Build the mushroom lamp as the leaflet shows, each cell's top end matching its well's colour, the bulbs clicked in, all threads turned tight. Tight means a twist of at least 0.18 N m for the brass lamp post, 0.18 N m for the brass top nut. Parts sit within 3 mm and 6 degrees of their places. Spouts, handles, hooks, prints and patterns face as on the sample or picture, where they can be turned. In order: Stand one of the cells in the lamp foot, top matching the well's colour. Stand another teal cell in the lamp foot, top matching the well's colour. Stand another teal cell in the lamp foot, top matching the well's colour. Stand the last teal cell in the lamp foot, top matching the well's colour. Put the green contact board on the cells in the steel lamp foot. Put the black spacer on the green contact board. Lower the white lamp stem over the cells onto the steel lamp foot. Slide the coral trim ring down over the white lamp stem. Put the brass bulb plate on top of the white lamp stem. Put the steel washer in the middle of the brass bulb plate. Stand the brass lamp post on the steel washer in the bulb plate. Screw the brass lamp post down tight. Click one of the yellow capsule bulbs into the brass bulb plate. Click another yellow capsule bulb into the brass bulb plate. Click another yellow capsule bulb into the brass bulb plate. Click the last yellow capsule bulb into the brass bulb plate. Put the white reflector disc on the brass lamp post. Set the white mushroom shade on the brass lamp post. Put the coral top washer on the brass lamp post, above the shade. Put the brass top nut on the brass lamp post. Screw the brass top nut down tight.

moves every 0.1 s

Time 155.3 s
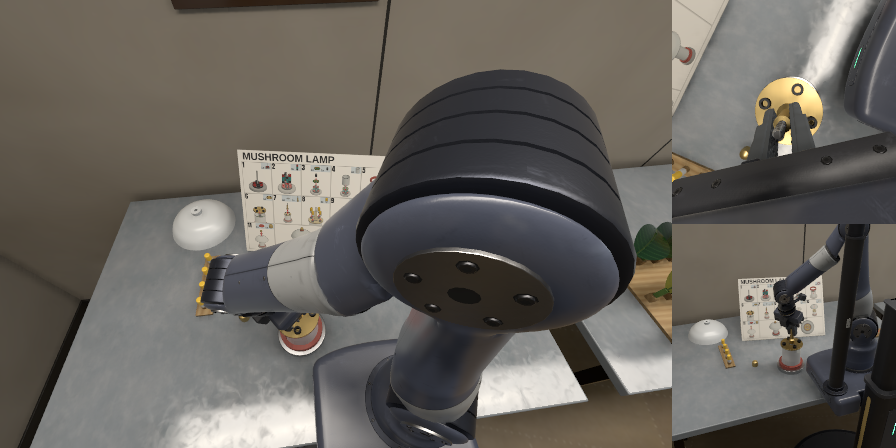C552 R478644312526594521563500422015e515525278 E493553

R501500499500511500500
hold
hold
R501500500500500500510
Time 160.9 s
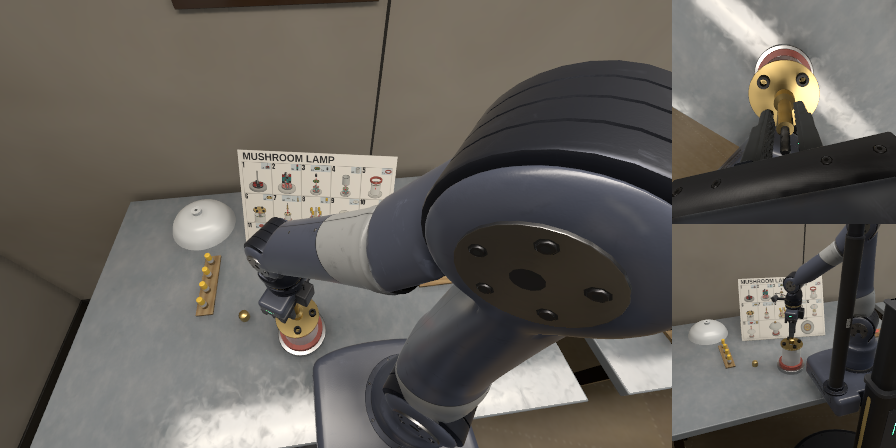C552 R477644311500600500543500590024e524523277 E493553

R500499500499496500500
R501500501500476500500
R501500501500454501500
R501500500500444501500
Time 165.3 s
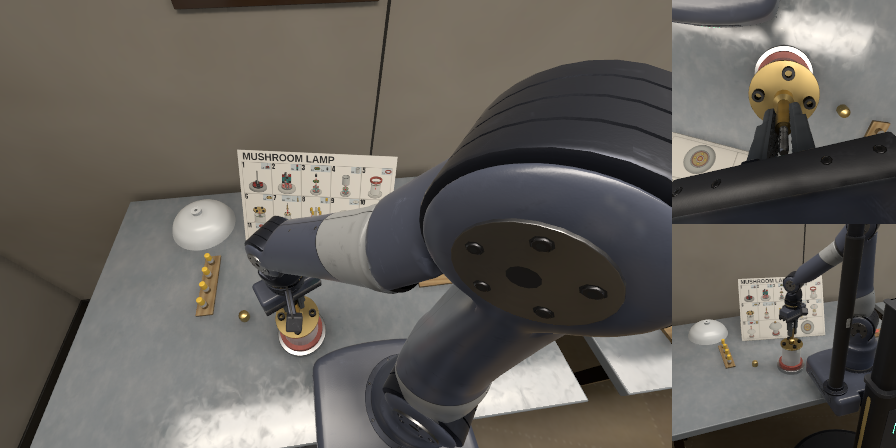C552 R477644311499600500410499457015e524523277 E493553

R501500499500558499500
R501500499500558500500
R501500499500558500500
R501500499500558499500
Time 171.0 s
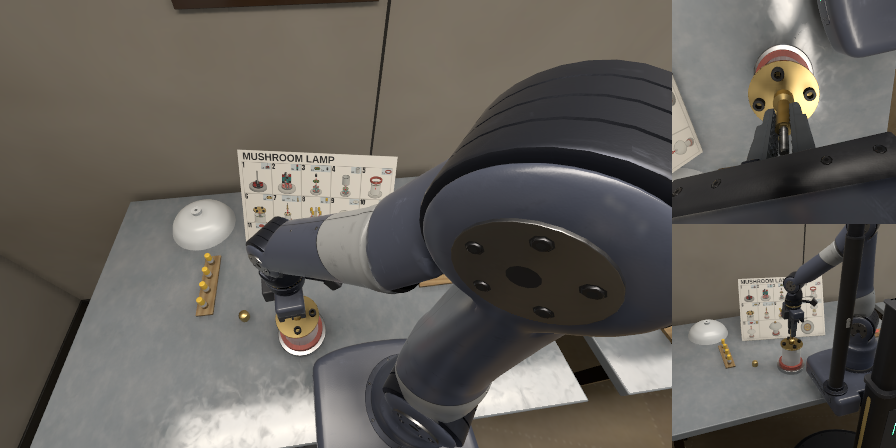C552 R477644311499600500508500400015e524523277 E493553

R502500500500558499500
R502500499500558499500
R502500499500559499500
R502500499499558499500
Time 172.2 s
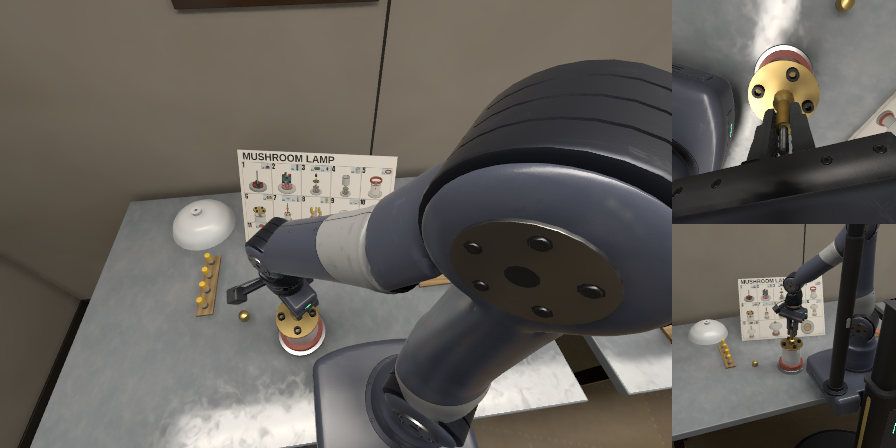C552 R477644311500600500442500581015e524523277 E493553

R500500499500558500500
R500500499500558500500
R500500499500558500500
R500500500500545500500
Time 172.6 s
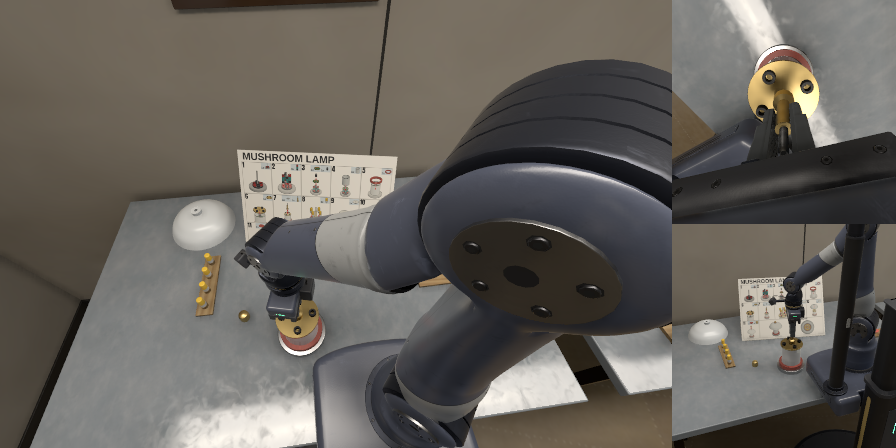C552 R477645311500600500524500597015e524523277 E493553

R500500500500523500500
hold
hold
R500500500500500500510
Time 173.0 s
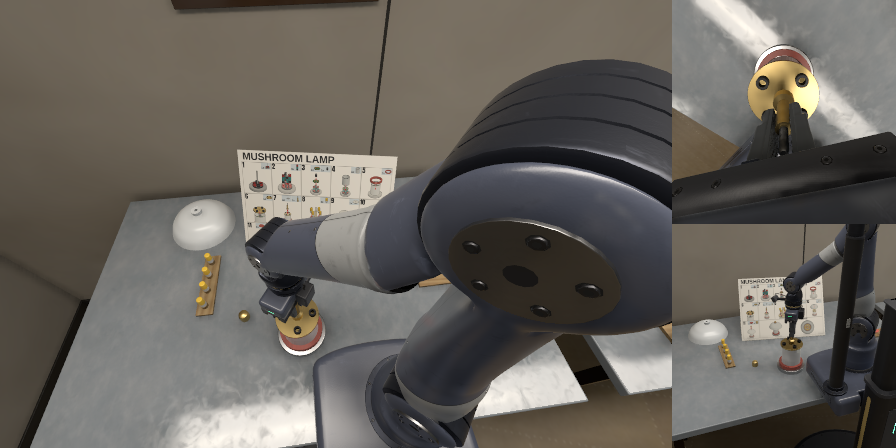C552 R477645311500600500543500590015e523523277 E493553

R500500500500500500509
hold
R501499500
R501499500500496500500
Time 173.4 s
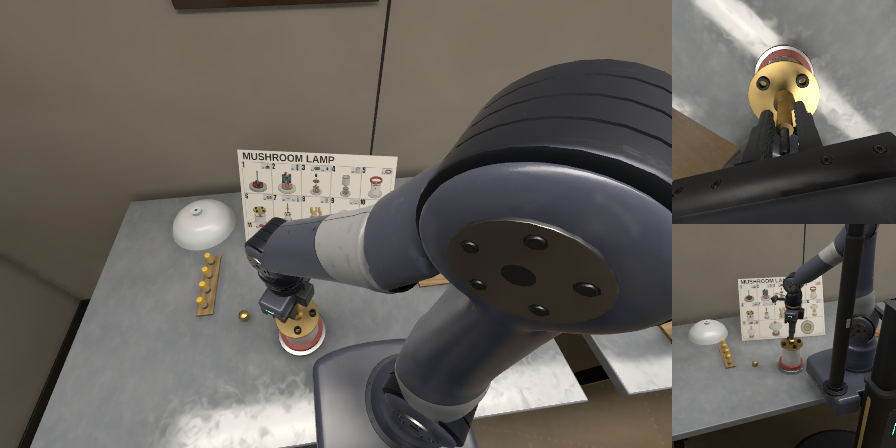C552 R477645311500600500543500590024e524523277 E493553

R501500500500477500500
R501500500500457500500
R501500500499448500500
R501499500499445500500
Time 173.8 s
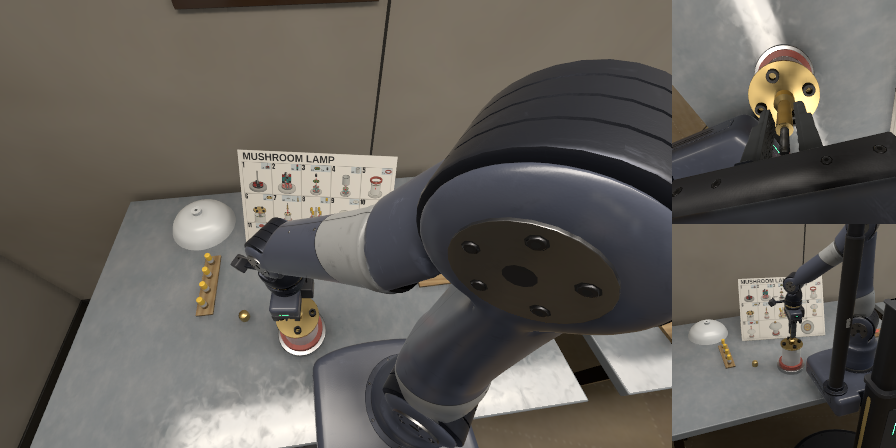C552 R477645311500600500491500600024e523523277 E493553

R501499500500445500500
R501499500500446501500
R501500500499446501500
R501500500499445500500
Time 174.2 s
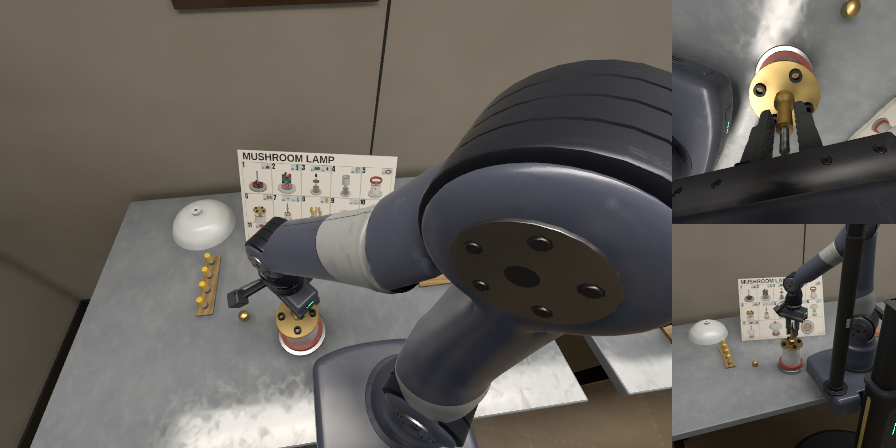C552 R477644311500600500421500562024e524523277 E493553

R500500500500445500500
R500500500500445500500
R501500500500445500500
R501499500500445501500
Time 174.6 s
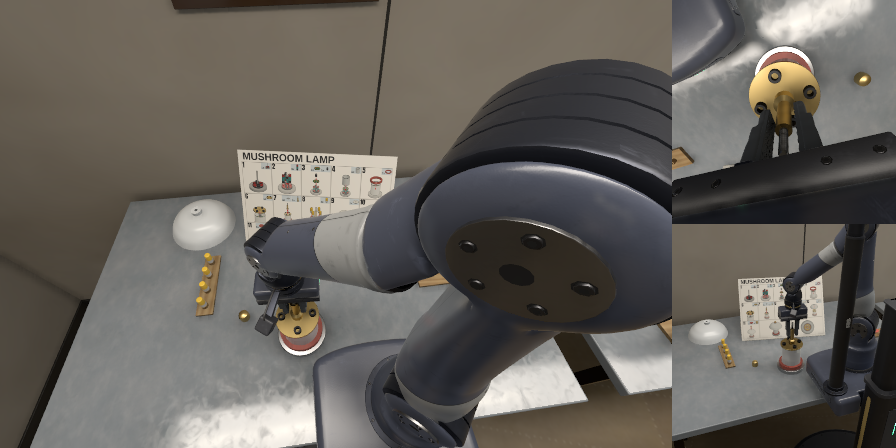C552 R477645311500600500401500484024e523523277 E493553

R501499500499445501500
R501500500500445500500
R501500500500445500500
R501500500500446500500
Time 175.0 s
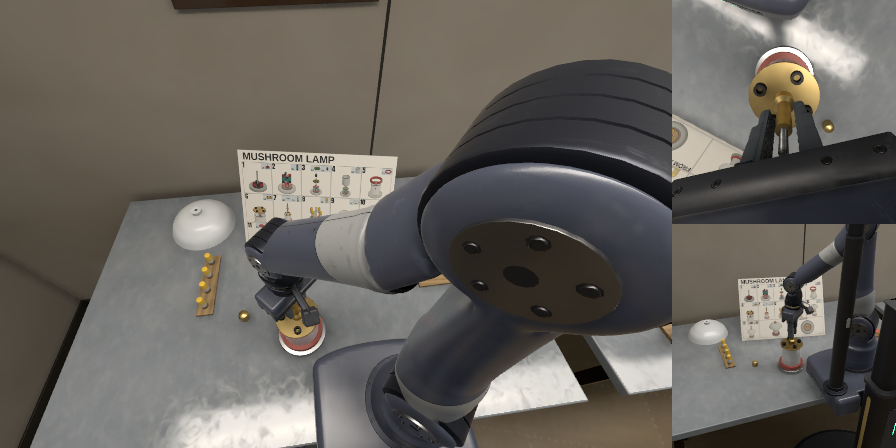C552 R477645311500600500444500417024e524523277 E493553

R501500500500445500500
R500500500500445500500
R500499500499445500500
R501499500499445500500
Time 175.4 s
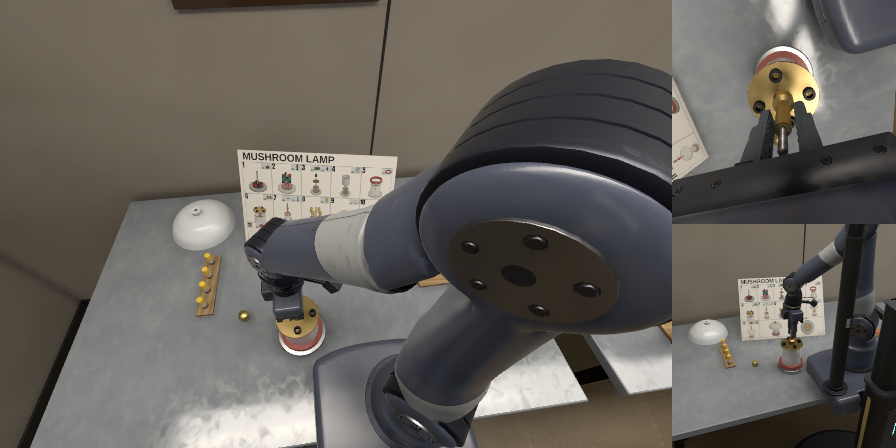C552 R477644311500600500522500403024e523523277 E493553

R501500500500446501500
R501500500500446501500
R501500500500445500500
R501499500500445500500
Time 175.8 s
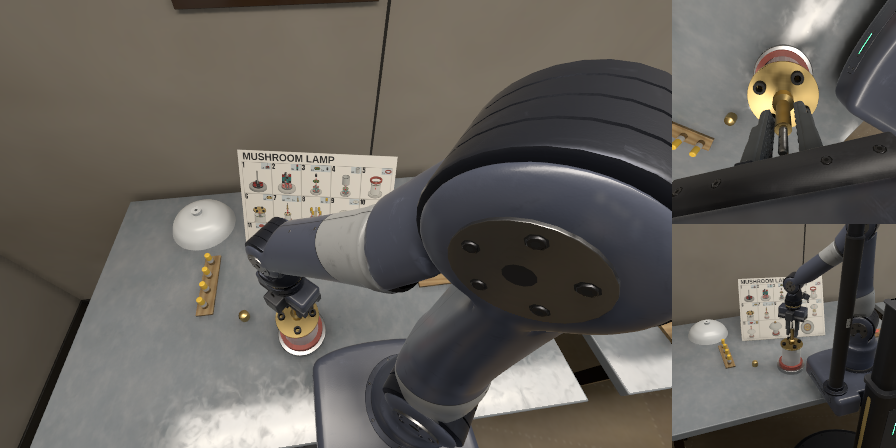C552 R477645311500600500586500449024e523523277 E493553

R501499500500445500500
R501500500500449500500
R500500500500467500500
hold
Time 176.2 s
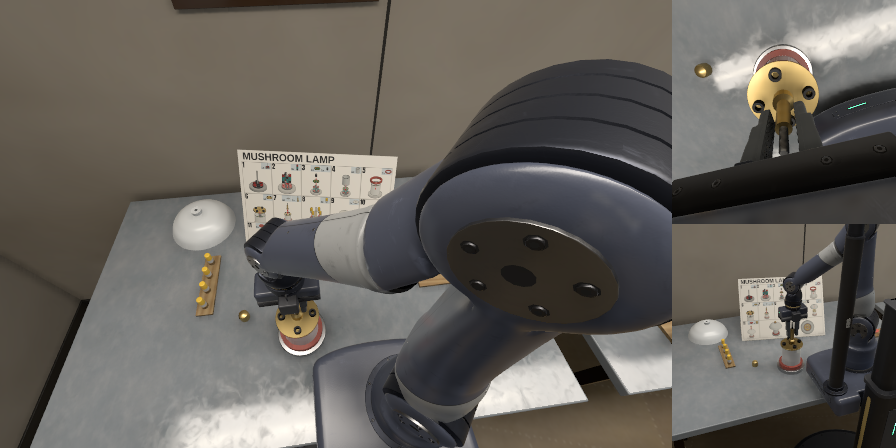C552 R477645311500600500599500515024e523523277 E493553

hold
hold
R501500500500500501476
hold
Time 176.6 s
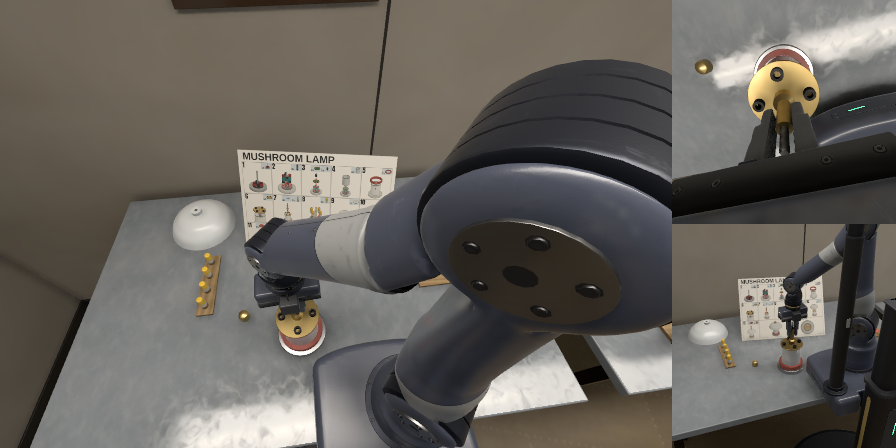C552 R477645311500600500599500516016e524523277 E493553

hold
hold
R501500500500512500500
R501500501500534500500
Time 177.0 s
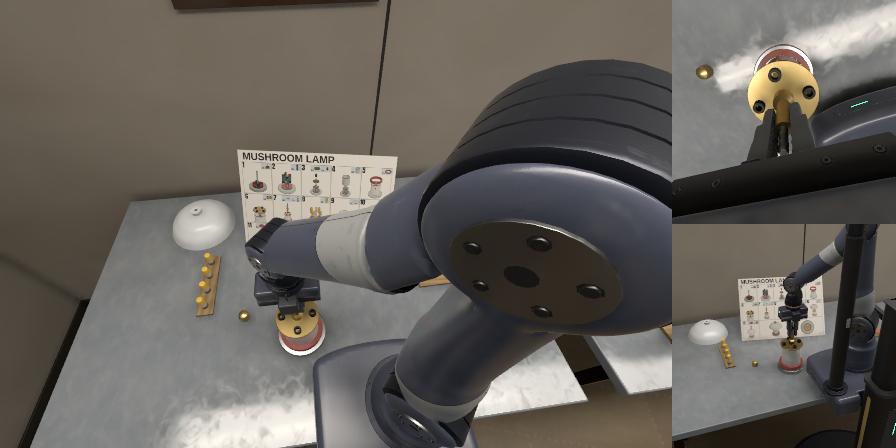C552 R477645311500600500600500503015e524523277 E493553

R501500501500550500500
R501500501500554499500
R501500501500555499500
R501500500500556499500
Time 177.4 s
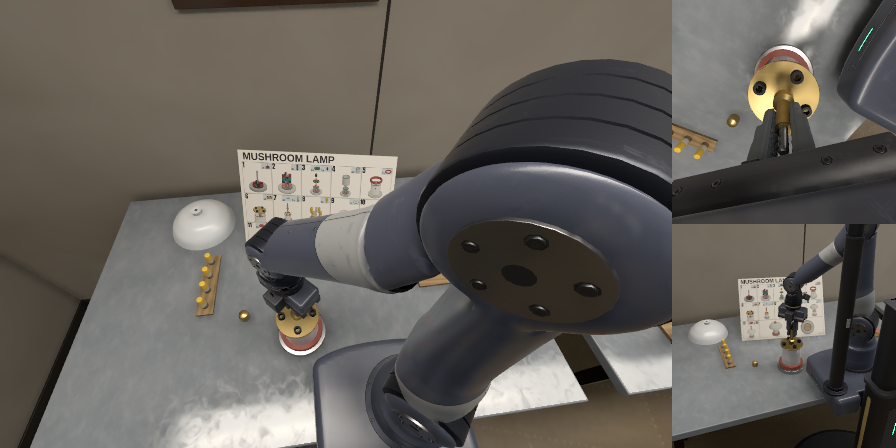C552 R477645311499600500571500430015e523523277 E493553

R502500500500555499500
R502500500500554499500
R502500500500555499500
R502500500500555499500
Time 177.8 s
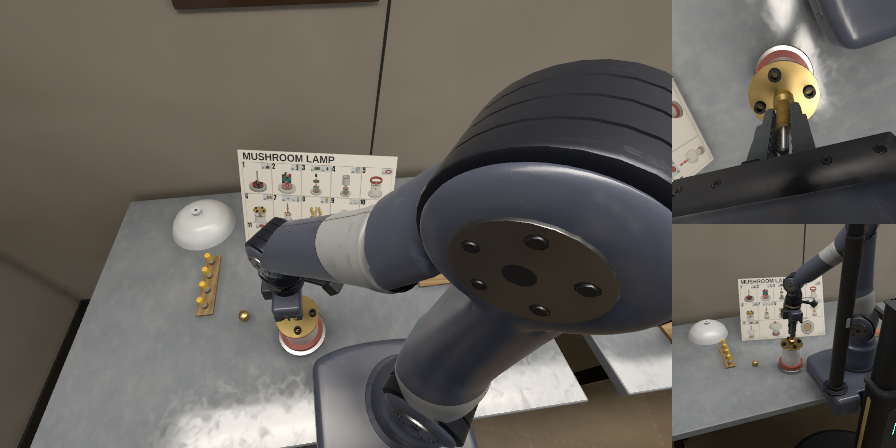C552 R477645311499600500497500400015e524523277 E493553

R502500500500555499500
R502500500500555499500
R502500499500554499500
R502500499500554499500
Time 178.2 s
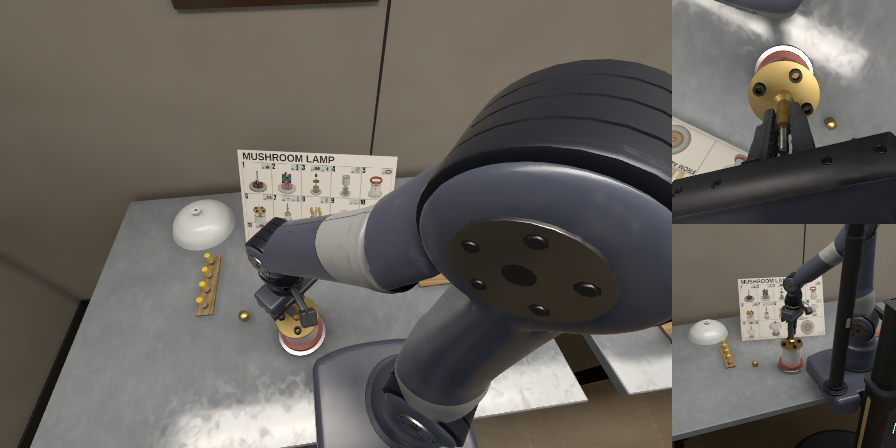C552 R477645311499600500425500434015e524523277 E493553

R502500499499555499500
R502500499499555499500
R502500499500554500500
R502500499500555500500
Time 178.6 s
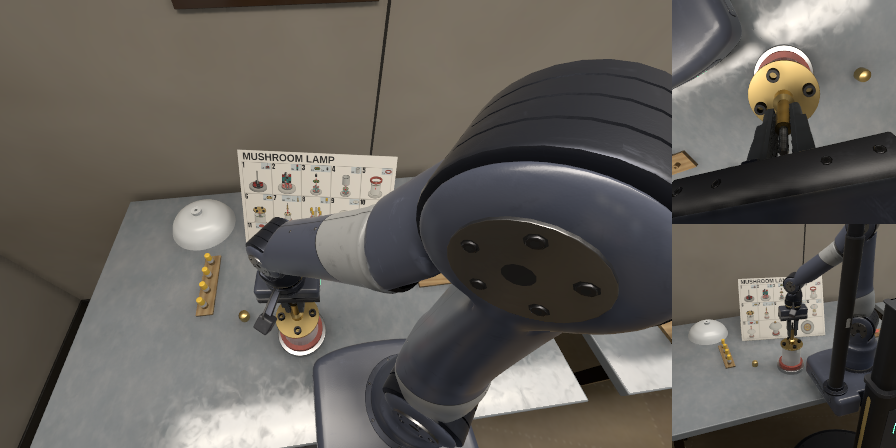C552 R477645311499600500400499509015e524523277 E493553

R501500499500556500500
R501500499500556500500
R501500499500549500500
R501500499500539500500
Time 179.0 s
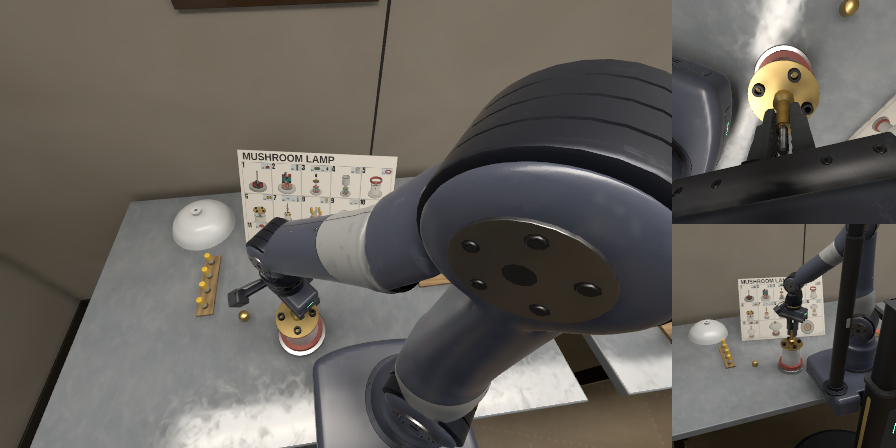C552 R477645311499600500434499575015e524523277 E493553

R501500499500532500500
R501500499500531500500
R501500499500530500500
R501500499500530500500
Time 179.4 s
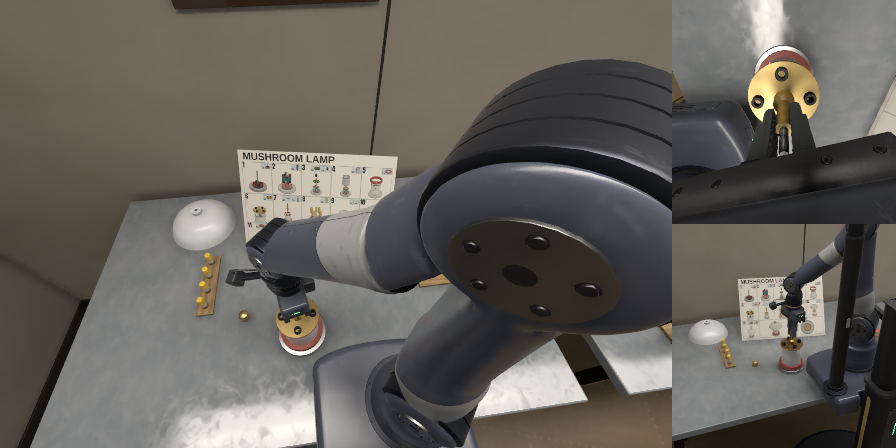C552 R477645311499600500473500596016e524523277 E493553

R501500499500524500500
R501500499500512500500
hold
hold
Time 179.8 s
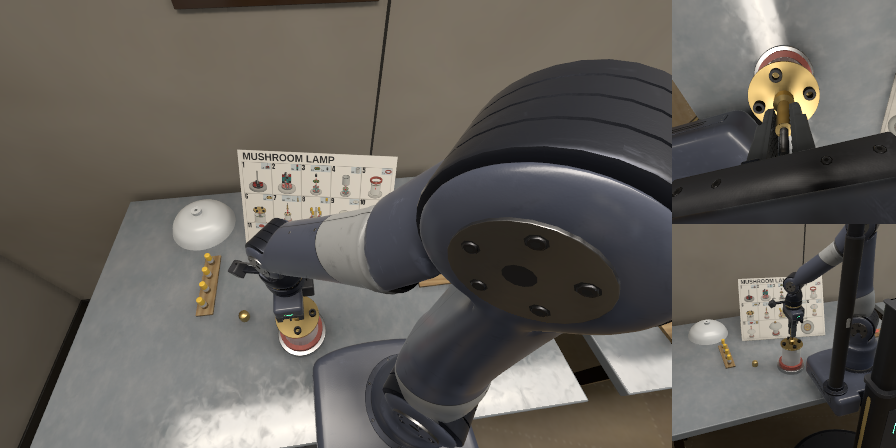C552 R477645311500600500488500599015e523523277 E493553

R501500499500508500500
R501500499500514500500
R502500500500510500500
R502500500500504500500
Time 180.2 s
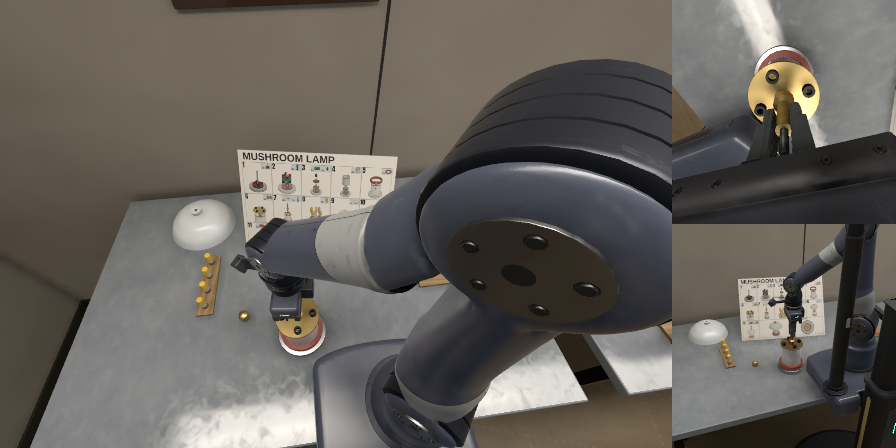C552 R477645311500600500501500600015e524523277 E493553

hold
hold
R502500499500507500500
R502500499500513500500
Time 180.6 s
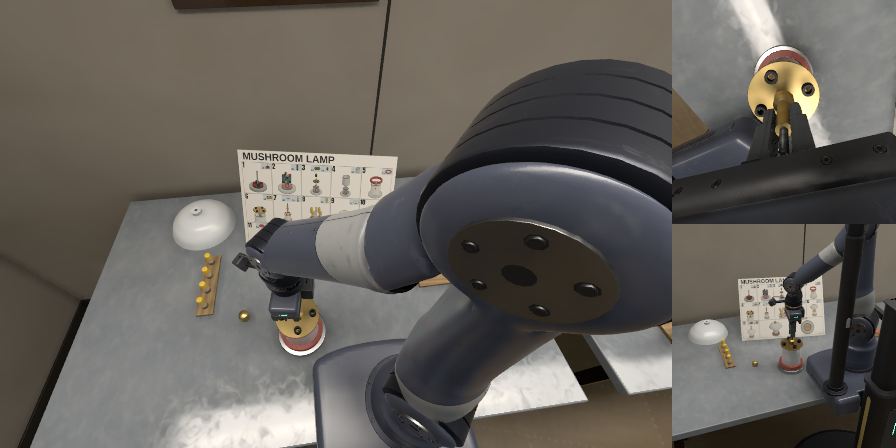C552 R477645311500600500508500600016e524523277 E493553

R501500499500511500500
hold
hold
R501500500500508500500
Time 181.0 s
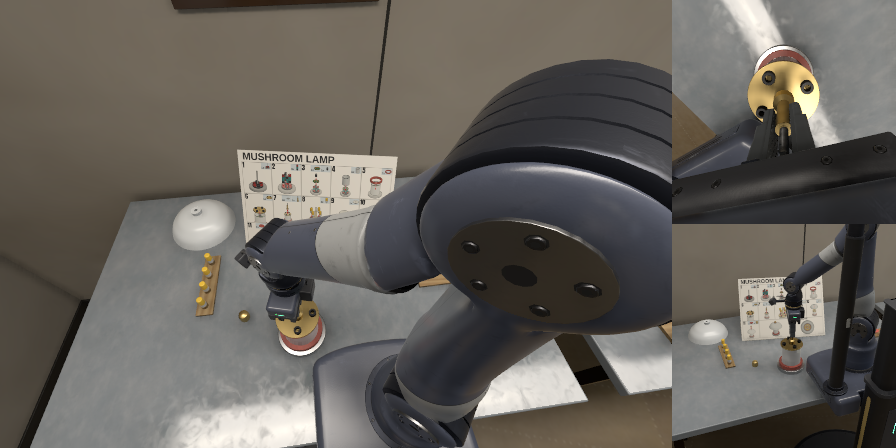C552 R477645311500600500515500599015e523523277 E493553

R501500500500514500500
R501500500500510500500
R501500500500504500500
hold
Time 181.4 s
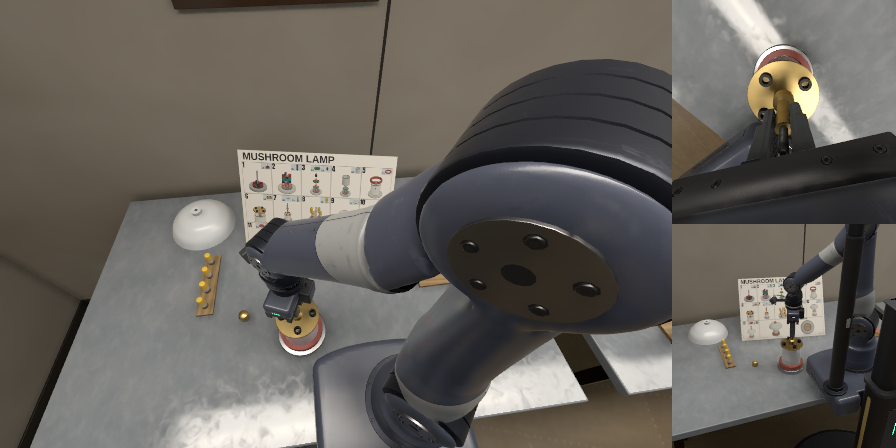C552 R477645311500600500527500596015e523523277 E493553

hold
R500500500500500500515
hold
R501499500
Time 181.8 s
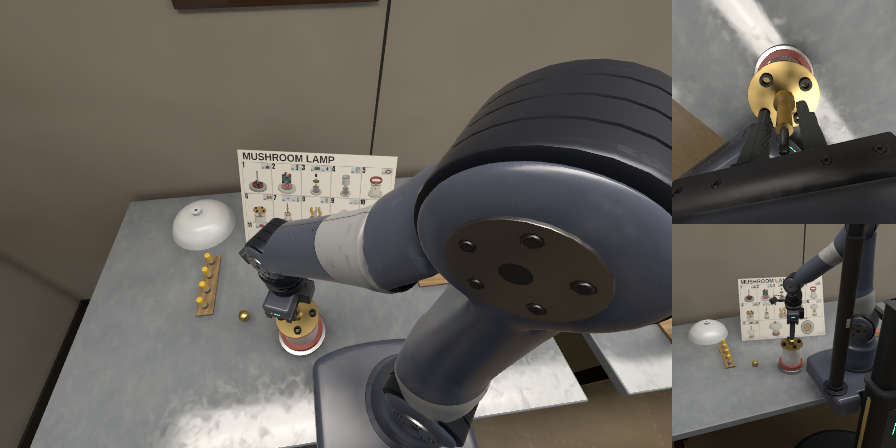C552 R477645311500600500527500596030e523523277 E493553

R501499500
R501494500
R501485500
R501477500
